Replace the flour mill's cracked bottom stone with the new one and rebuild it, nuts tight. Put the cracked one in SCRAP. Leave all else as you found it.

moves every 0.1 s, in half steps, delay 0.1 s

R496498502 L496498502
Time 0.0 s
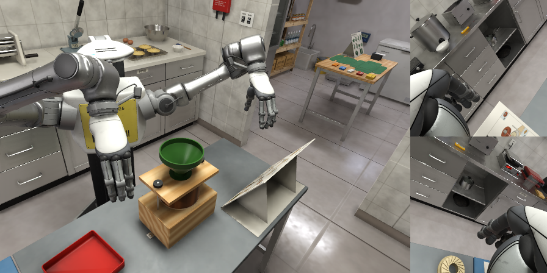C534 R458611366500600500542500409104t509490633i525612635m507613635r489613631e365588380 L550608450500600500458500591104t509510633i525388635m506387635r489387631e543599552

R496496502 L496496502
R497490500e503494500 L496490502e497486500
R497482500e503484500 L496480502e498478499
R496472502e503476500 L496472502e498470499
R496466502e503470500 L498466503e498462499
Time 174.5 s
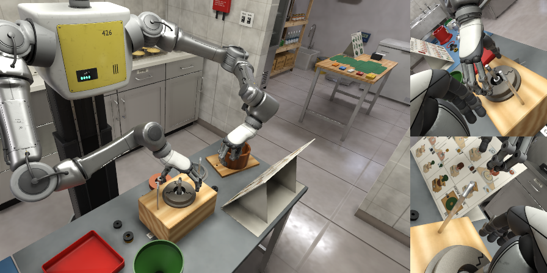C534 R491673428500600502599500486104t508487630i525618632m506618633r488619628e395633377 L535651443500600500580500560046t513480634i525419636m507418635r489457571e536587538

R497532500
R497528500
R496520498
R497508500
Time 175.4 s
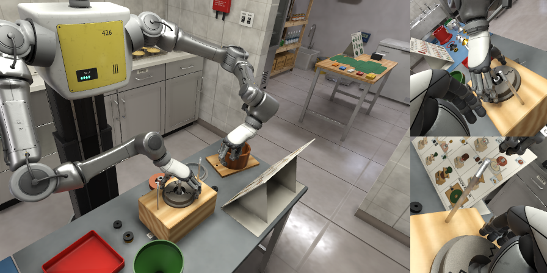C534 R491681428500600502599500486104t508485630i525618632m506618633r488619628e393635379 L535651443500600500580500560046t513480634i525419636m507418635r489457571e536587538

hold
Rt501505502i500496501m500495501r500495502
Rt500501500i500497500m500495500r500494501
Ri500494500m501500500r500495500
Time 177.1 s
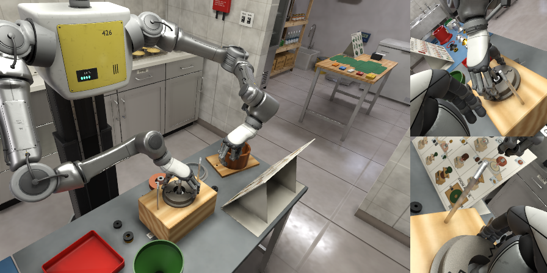C534 R491679428500600502599501486101t509491633i525607636m507610635r488607631e393635378 L535652443500600500580500560046t513480634i525419636m507418635r489457571e536587538

R497446500t502555499
R496446501t502555499
R497448500t502554499e519480485
R499450501t502554499e520478486
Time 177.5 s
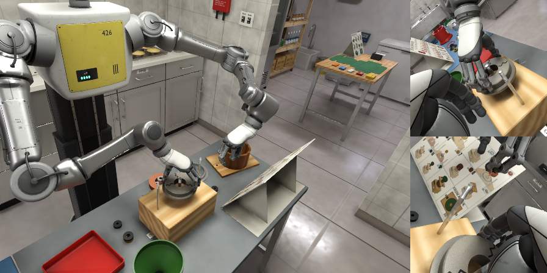C534 R490670428500600502599500486101t509491633i525607636m507610635r489607631e395632376 L535651443500600500580500560046t513480634i525419636m507418635r489457571e536587538

R499450501t502554499e519480488
R497450500t502554499e519482491
R497452500t502554499e519482491
R497450500t502554499e520482489
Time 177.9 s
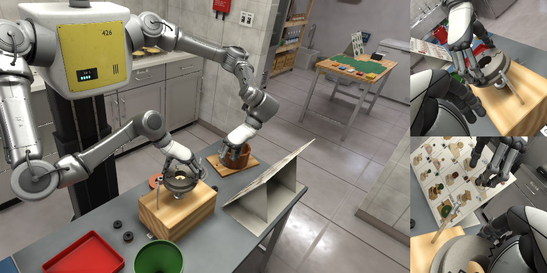C534 R491660428501600502599500486101t509491633i525607636m507610635r489607631e398629374 L535652443500600500580500560046t513480634i525419636m507418635r489457571e536587538

R496448498t502554499e520480489
R493440490t502554500e517474484
R491430478500502500500t502554500e513468476
R480430458t502554500e497466465
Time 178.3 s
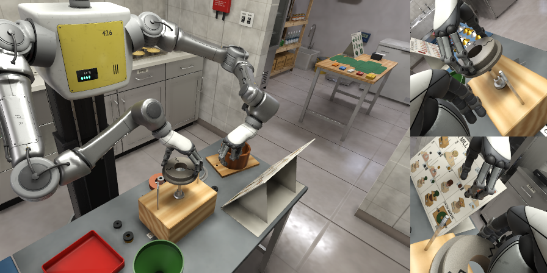C534 R490649426501600502599500486101t509491633i525607636m507610635r489607631e402625372 L535651443500600500580500560046t513480634i525419636m507418635r489457571e536587538

R471438440500502500500t502554500e476464454
R461454427499502501500t502554500e455470452
R453470424499504501500t502555500e439474453
R447488423500504500500t502555500e424480457
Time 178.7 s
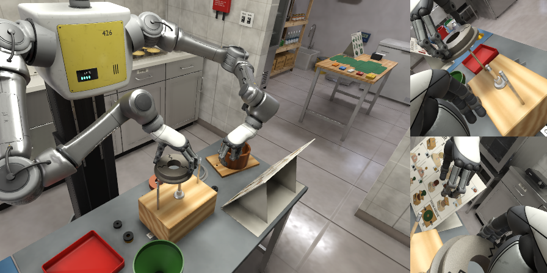C534 R484639414500600502599500484101t509491633i525606636m507610635r489607631e397619363 L535651442500600500580500560046t513480634i525419636m507418635r489457571e536587538

R443500425500504500500t502554500i497471501e415484462
R440514430499504501500t502554500e410490469
R440520433499504501500t502554500e407490474
R438528437500504500500t502554500e403492484
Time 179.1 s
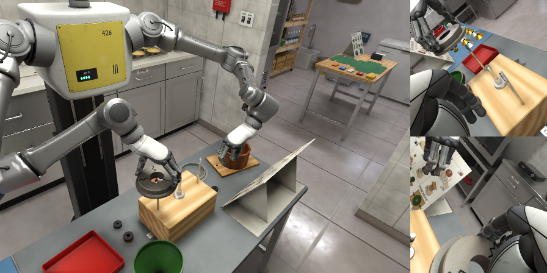C534 R473640398500600502598500481101t509491633i525606636m507610635r488607631e379616355 L535652443500600500580500560046t513480634i525419636m507418635r489457571e536587538

R437534441500506500500t502554500r501492501e401494491
R434542447t502554500e404494497
R434546453497504500500t502554500e407494503
R435550457497506500500t502554500e411496510
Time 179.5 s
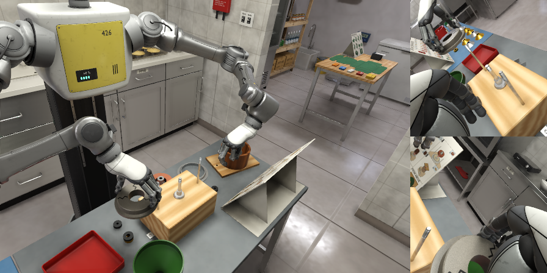C534 R460649386501600502598500478101t509491633i525606636m507610635r488607631e358615353 L535652442500600500580500560046t513480634i525419636m507418635r489457571e536587538

R438552460500506500500t502554500e417494514
R437556465t502554500e423494517
R437558468500504500500t502554500e426496520
R437562471499506501500t502554500e431498523
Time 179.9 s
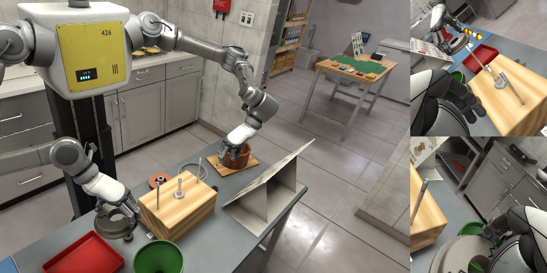C534 R447661378501600502597500475101t509491633i525606636m507610635r488607631e339614357 L535651442500600500580500560046t513480634i525419636m507418635r489457571e536587538

R439564473t502554500e438500525
R441564478500504500500t502554500e444502528
R443566480500504500500t501554500e448504529
R444570484499504499500t501554500e455506531
